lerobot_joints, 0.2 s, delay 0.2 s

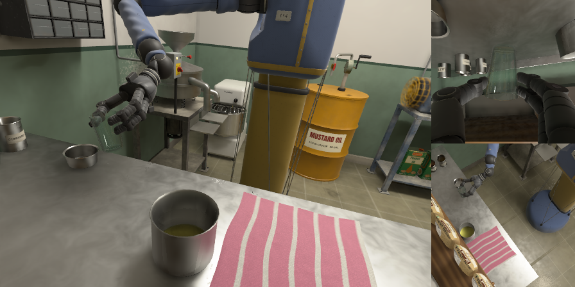R joints 73 63 -99 109 0 -51 17, 927 -402 1059, 90 -9 -42, 17 97 17, 53, tips 0 -40 176, 15 35 178, -15 36 178. Torso joints 851. Camera 1388 -3 1288, -88 -22 -43, -28 96 9
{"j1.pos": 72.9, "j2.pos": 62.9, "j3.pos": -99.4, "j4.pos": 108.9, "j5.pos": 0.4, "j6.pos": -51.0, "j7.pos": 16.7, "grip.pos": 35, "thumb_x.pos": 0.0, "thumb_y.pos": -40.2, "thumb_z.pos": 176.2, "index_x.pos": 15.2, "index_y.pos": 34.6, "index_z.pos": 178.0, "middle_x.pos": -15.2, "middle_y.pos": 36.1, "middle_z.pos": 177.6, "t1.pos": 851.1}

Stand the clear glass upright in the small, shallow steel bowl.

{"j1.pos": 72.4, "j2.pos": 67.4, "j3.pos": -104.9, "j4.pos": 109.2, "j5.pos": 13.6, "j6.pos": -54.8, "j7.pos": 4.1, "grip.pos": 25, "thumb_x.pos": 0.0, "thumb_y.pos": -16.1, "thumb_z.pos": 169.6, "index_x.pos": 15.2, "index_y.pos": 15.6, "index_z.pos": 173.1, "middle_x.pos": -15.2, "middle_y.pos": 17.5, "middle_z.pos": 172.9, "t1.pos": 851.0}
